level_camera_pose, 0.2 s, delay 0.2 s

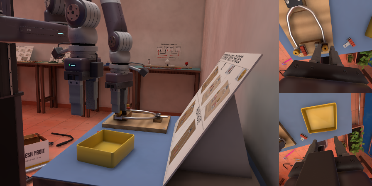R -134 147 586, 0 100 0, -32 0 -95, 56. L -64 201 805, 0 100 1, -54 0 -84, 28. Base. Camera 267, 1 18 98, 100 -3 0
R467537396500600500468500405056 L484550451500600501446500416028 B500500500

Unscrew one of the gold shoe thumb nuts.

R467537396500600499468500405056 L484551452499600501446500416000
